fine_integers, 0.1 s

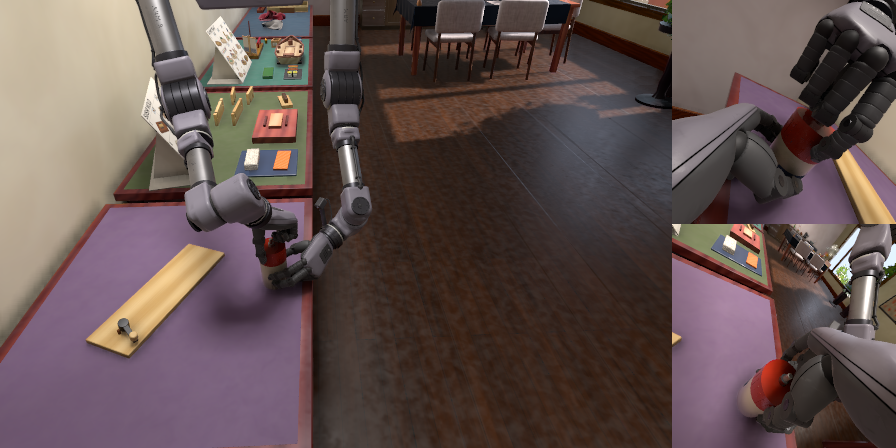R 375 -34 101, 1 0 -100, -74 67 -1, 41, tips 15 7 124, 24 82 126, 5 43 74, -11 40 66, -27 38 60. L 374 -33 40, -16 -91 -38, -98 18 0, 54, tips 15 -14 124, 24 -83 126, 5 -83 126, -12 -43 56, -28 -40 51. Base. Camera 1152 -79 706, -79 20 -58, 24 97 -1
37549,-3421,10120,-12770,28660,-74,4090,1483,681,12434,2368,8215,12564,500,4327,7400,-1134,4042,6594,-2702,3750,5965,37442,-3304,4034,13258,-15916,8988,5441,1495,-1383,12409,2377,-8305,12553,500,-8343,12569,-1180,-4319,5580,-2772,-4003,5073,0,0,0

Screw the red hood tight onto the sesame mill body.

37543,-3416,10124,-12686,28713,-80,3743,1585,1326,12434,2315,7486,12517,500,4328,7411,-1136,4041,6604,-2703,3749,5974,37438,-3329,4032,13249,-15903,8983,3973,1978,-5881,10814,2278,-5812,12140,400,-6012,12027,-1170,-4324,5572,-2731,-3933,5135,-9,18,1
